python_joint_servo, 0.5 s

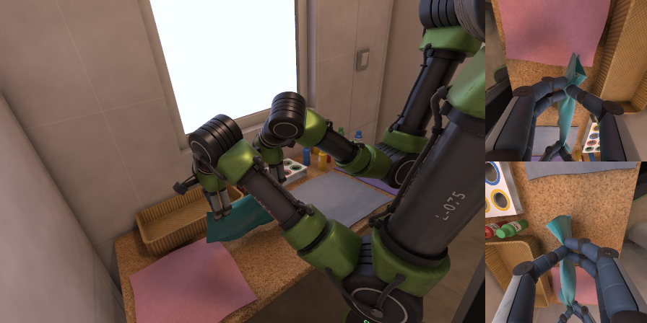R joints -46 12 118 -45 -107 -130, 440 29 152, 8 -4 -100, -89 44 -8, 0, tips 0 -4 141, 12 6 144, -12 6 144. L joints -1 5 127 18 -90 161, 512 178 150, 7 -4 -100, 89 -44 8, 0, tips 0 9 141, 12 -6 144, -12 -7 144. Torso joints 595. Base. Camera 171 510 517, 52 -72 -45, -84 -52 -13
right.servo_j([-0.803, 0.206, 2.064, -0.778, -1.865, -2.273])
right.gripper.move(0.000)
right.move_thumb(0.000, -0.004, 0.141)
right.move_index(0.012, 0.006, 0.144)
right.move_middle(-0.012, 0.006, 0.144)
left.servo_j([-0.013, 0.091, 2.212, 0.307, -1.579, 2.817])
left.gripper.move(0.000)
left.move_thumb(0.000, 0.009, 0.141)
left.move_index(0.012, -0.006, 0.144)
left.move_middle(-0.012, -0.007, 0.144)
torso.move(0.595)
base.move(0.000, 0.000, 0.000)

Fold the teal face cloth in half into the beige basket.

right.servo_j([-0.808, 0.287, 1.951, -0.763, -1.848, -2.240])
right.move_thumb(0.000, 0.012, 0.132)
right.move_index(0.012, -0.008, 0.137)
right.move_middle(-0.012, -0.009, 0.136)
left.servo_j([0.056, 0.148, 2.143, 0.343, -1.590, 2.760])
left.move_thumb(0.000, -0.008, 0.132)
left.move_index(0.012, 0.008, 0.137)
left.move_middle(-0.012, 0.007, 0.137)
